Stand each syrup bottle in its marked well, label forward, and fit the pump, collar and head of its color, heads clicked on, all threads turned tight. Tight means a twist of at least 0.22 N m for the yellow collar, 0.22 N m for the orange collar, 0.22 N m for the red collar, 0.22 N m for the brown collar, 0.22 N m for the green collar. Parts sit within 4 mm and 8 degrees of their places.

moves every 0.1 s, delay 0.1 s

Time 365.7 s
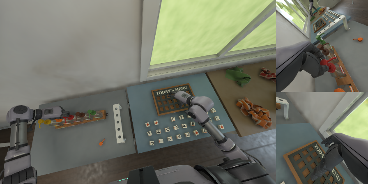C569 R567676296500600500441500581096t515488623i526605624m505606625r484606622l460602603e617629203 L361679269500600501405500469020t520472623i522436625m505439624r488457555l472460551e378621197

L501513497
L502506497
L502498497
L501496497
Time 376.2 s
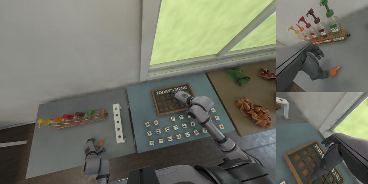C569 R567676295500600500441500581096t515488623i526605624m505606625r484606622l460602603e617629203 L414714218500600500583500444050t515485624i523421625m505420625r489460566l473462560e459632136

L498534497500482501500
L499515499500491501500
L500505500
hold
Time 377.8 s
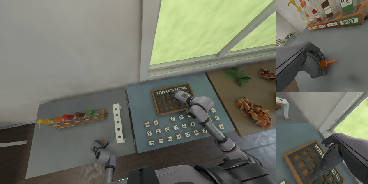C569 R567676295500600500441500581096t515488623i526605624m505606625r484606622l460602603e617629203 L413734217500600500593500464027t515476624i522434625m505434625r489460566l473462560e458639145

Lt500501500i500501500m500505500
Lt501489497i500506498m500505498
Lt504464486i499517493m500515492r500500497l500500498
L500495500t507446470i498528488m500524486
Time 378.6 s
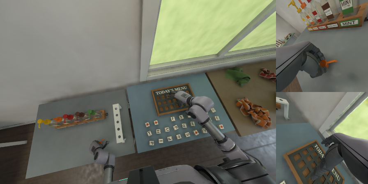C569 R568676295500600500441500581096t515488623i526605624m505606625r484606622l460602603e617629203 L410728217501600493591496460020t513472624i522437625m505437625r489460562l473462556e454639144

L451481513474523491500r500500497l500500498
L447483513474527488500
L447481514476528485500r500499497l500499498
L447476516481530483500
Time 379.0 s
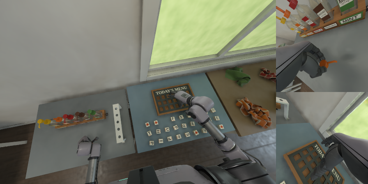C569 R567676296500600500441500581096t515488623i526605624m505606625r484606622l460602603e617629203 L391719221506591459572467438020t512472623i522437625m505437625r489460558l473462554e424641153

L447472517485530481500
L448468518491532479500t513445463m500530482r500499499l500499498
L451465519496532478500
L458463517501532479500
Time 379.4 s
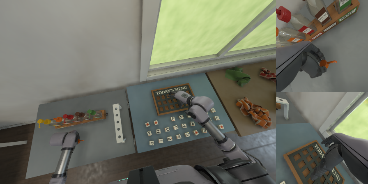C569 R567676296500600500441500581096t515488623i526605624m505606625r484606622l460602603e617629203 L370707227506580440528441424020t512472623i522437625m505437625r488458556l472461552e391627164

L464461516504532480500
L472459516509533481500
L478457518512533483500t514445462r500499500l500499500
L481456522515532485500
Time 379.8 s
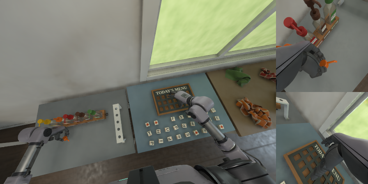C569 R567676295500600500441500581096t515488623i526605624m505606625r484606622l460602603e617629203 L356691234500583444474446420020t512472623i522437625m505437625r488458556l472461551e372606172

L483458528517531486500
L482459535520531488500
L479464540522530490500
L474473543524529491500
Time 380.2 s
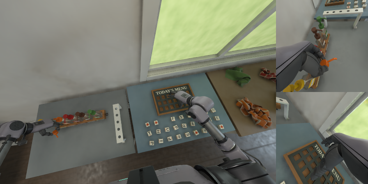C569 R567676295500600500441500581096t515488623i526605624m505606625r484606622l460602603e617629203 L349674247496594468433473431020t519472624i522436625m505439625r488457556l472460551e368601181

L474485543523527492500t506445462i497534483m500527483
L482499533518520495500
L492508520512513497500
L497509506
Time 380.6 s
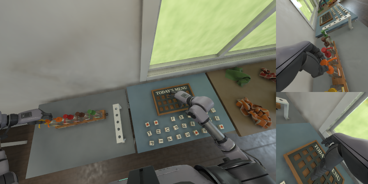C569 R567676296500600500441500581096t515488623i526605624m505606625r484606622l460602603e616629203 L340669264500600497412498453020t519472624i522436625m505439625r488457556l472460551e372611200

hold
L500501500500500501500
hold
Lt506445463
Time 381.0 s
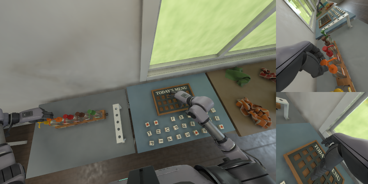C569 R567676295500600500441500581096t515488623i526605624m505606625r484606622l460602603e617629203 L340671265500600500410500456020t518472624i522436625m505439625r488457556l472460551e372612201

L500501500500501500500
L500504501500507500500
L501507502500512500500
L502508502500511500500
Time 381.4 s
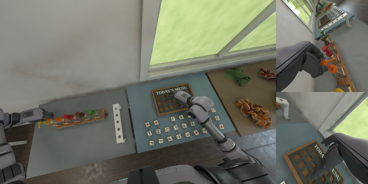C569 R567676295500600500441500581096t515488623i526605624m505606625r484606622l460602603e617629203 L340672265500600501408500462020t518472624i522436625m505439625r488457556l472460551e374613206

L501507500499507500500
L500506499
L500505501t506445463
L500507500
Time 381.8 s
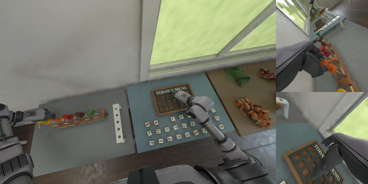C569 R567676296500600500441500581096t515488623i526605624m505606625r484606622l460602603e616629203 L340674265500600500405500470020t517472624i522436625m505438625r488457556l472460551e376614210

L500508500
L500506500
hold
hold
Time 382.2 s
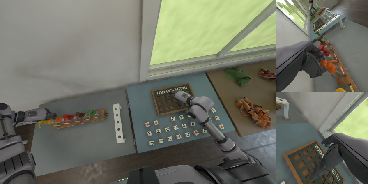C569 R567676295500600500441500581096t515488623i526605624m505606625r484606622l460602603e617629203 L340676265500600500405500470020t510471623i522437625m505436625r488457556l472460551e376614211

Li497532483m500531481
hold
L501503500500498500500
L501504500500496500500
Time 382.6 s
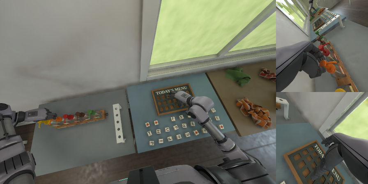C569 R567676295500600500441500581096t515488623i526605624m505606625r484606622l460602603e617629203 L340676265500600500405500470020t509471623i522437625m505436625r488457556l472460551e376614211

L500508500500495500500t516446464i497532484
L500511500500495500500
L501514500
L502517499t514445463i497531484m500530482
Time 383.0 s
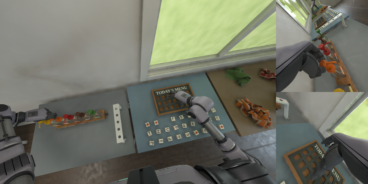C569 R567676296500600500441500581096t515488623i526605624m505606625r484606622l460602603e617629203 L340677265500600500407500464020t510472623i522437625m505437625r488457556l472460551e376615210

L502515499
L503514498
L503506498
L503497498
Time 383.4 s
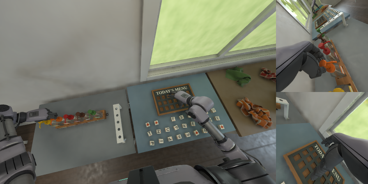C569 R567677296500600500441500581096t515488623i526605624m505606625r484606622l460602603e617629203 L340678266500600500407500464020t509472623i522438624m505438624r488457556l472460551e376615210

L503496498
hold
hold
hold
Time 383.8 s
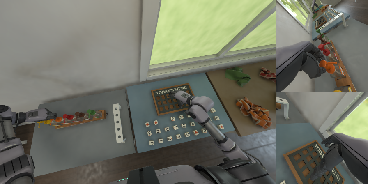C569 R567676295500600500441500581096t515488623i526605624m505606625r484606622l460602603e617629203 L340677265500600500407500464020t509472623i522438624m505437624r488457556l472460551e376615209

hold
L499500501500498501500
L499501501500496501500
L499501500500495500500
L499500500501494500500
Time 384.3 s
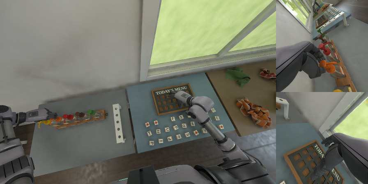C569 R567676295500600500441500581096t515488623i526605624m505606625r484606622l460602603e617629203 L340678265500600500408499460020t508472623i522438624m505437624r488457556l472460551e375615207

L499499500501494500500
L500499499500494500500
L500499500500495500500
L500499500500495500500
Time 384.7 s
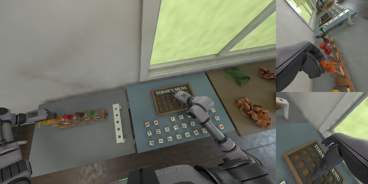C569 R567676295500600500441500581096t515488623i526605624m505606625r484606622l460602603e617629203 L340678265500600500412500453020t507472623i522438624m505437625r488457556l472460551e375615203

L499499501500495500500
L499499500500494500500
L499499500500494501500
L500499500500495501500
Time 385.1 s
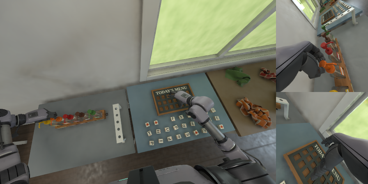C569 R567676296500600500441500581096t515488623i526605624m505606625r484606622l460602603e617629203 L340678265500600500416500446020t506472623i522439624m505437625r488457556l472460551e374614199

L500500501500497500500t519445463i498529485m500530482
hold
hold
hold
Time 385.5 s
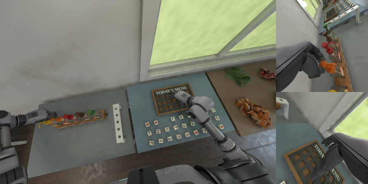C569 R567676295500600500441500581096t515488623i526605624m505606625r484606622l460602603e617629203 L340678265500600500418500443020t506472623i522439624m505437625r488457556l472460551e374614199

L500499499500498500500
L501499499500496500500t520444462
L501499499500495500500
L501499499500495500500
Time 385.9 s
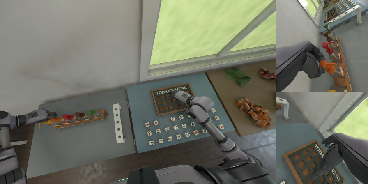C569 R567676295500600500441500581096t515488623i526605624m505606625r484606622l460602603e617629203 L340678265500600500420500440020t509473623i522438625m505437624r488457556l472460551e373613196

L500500499500495500500
L501500499500495500500
hold
L500500499
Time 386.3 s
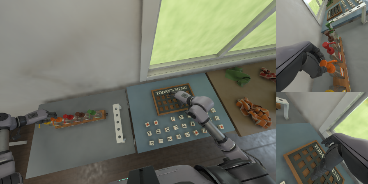C569 R567676295500600500441500581096t515488623i526605624m505606625r484606622l460602603e617629203 L341678265500600500424500435020t513473624i522438625m505439624r488457556l472460551e372612193

L500500499t512443462i497531484m500527483
hold
Lt511445465i498530485m500526484
L500500500500503500500t510450472i498526488m500523487l500500499
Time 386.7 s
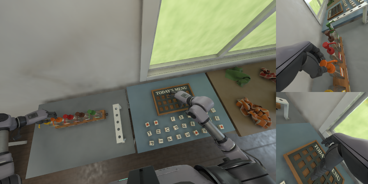C569 R567676295500600500441500581096t515488623i526605624m505606625r484606622l460602603e617629203 L341678264500600500424500435020t513473624i522438625m505439624r488457556l472460551e372612193

L499500500500506500500t508456479i498523491m500520490
L500500500500508500500t507460482i498521492m500518491
L500500500500508500500t506462484i498520492m500517492
L500500500500508500500t505464485i498519493m500516492
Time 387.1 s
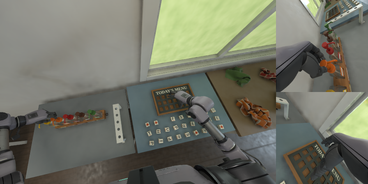C569 R567676296500600500441500581096t515488623i526605624m505606625r484606622l460602603e617629203 L341678264500600500419500441021t514474624i522437625m505438624r488457556l472460550e373613196

L499500500500508500500t504465486i499518493m500515492
L500500500500508500500t504466487m500514493
L500500500499507500500t503467488i499517494
L500500500499505500500t503468488
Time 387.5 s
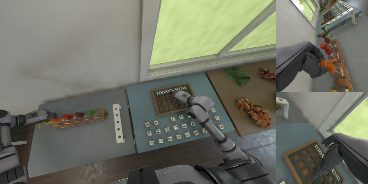C569 R567676295500600500441500581096t515488623i526605624m505606625r484606622l460602603e617629203 L340678264500600500413500451022t514474624i522437625m505438624r488457556l472460550e374614201

hold
Lt503468488i499516494m500514494
Lt502469489
Lt501476492i499512496m500510495
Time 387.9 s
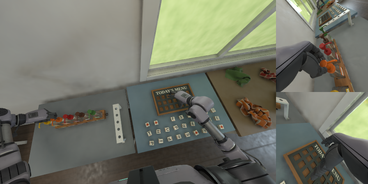C569 R567676295500600500441500581096t515488623i526605624m505606625r484606622l460602603e617629203 L340678264500600500412500453022t513474624i522437625m505438625r488457556l472460550e374615203

Lt501492498i500504499m500504498
L500500499500499500500t501500500i500499500m500500499
Lt501501500m500500499
L500499500500500500500i500499500m500499500
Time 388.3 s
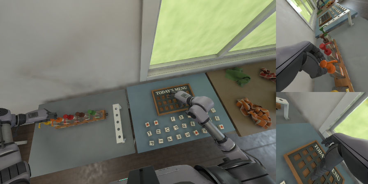C569 R567676296500600500441500581096t515488623i526605624m505606625r484606622l460602603e617629203 L340678264500600500412500453025t512476624i522436625m505436624r488457556l472460550e374614202

L500499501501501500500t501500500i500499500
L500497500t501502500i500497500m500498501
L500493499t501505500i501493500m500493501r500501503l500501503
L500486500t501507500i501490500m500489500r500501505l501502505
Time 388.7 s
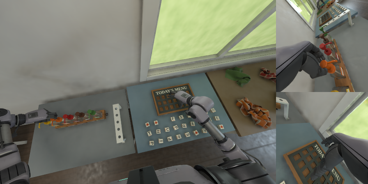C569 R567676295500600500441500581096t515488623i526605624m505606625r484606622l460602603e617629203 L340677264500600500412500453029t513477624i522433625m505434625r488457556l472460550e374614201

L504473503t501508500i501489500m500488500r500501505l501502506
L511460506t501509500i501490500m500489500r500501505l500501505
L525455512t501510500i501490500m500490500r500501504l500501504
L537460517i501492500m500492500r500502504
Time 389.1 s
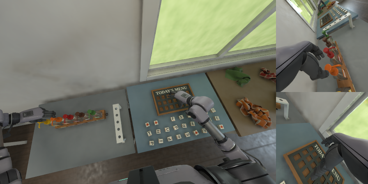C569 R567676295500600500441500581096t515488623i526605624m505606625r484606622l460602603e617629203 L343664266499600500412500453053t515487624i523420626m505420625r489459563l473462557e370607194

L535471516
L522483510l500500501
L509493504m500499500
hold
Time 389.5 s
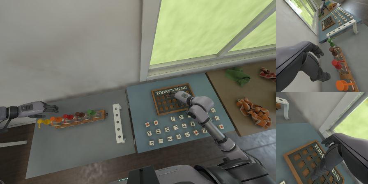C569 R567676295500600500441500581096t515488623i526605624m505606625r484606622l460602603e617629203 L355654271499600500411500453065t515493624i524414626m505414625r489460566l473463559e368603191

hold
hold
hold
hold
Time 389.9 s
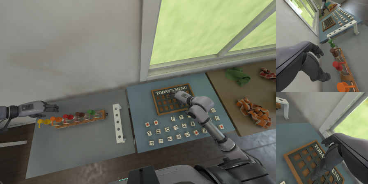C569 R567676295500600500441500581096t515488623i526605624m505606625r484606622l460602603e617629203 L355654271500600500412500453065t515493624i524414626m505413625r489460566l473463560e368603191

hold
hold
hold
hold
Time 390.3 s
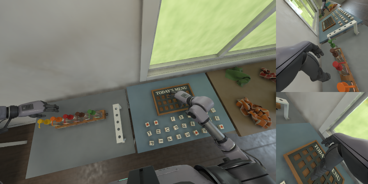C569 R567676295500600500441500581096t515488623i526605624m505606625r484606622l460602603e617629203 L355654271500600500412500453065t515493624i524414626m505413625r489460566l473463560e368604191

done
